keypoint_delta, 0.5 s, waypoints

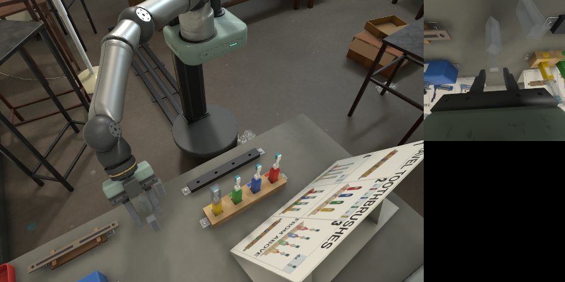R -186 603 258, 32 81 -49, 84 0 55, 40. Camera 688, -4 78 62, 100 6 0

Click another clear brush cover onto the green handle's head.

R501532501498500499499500497
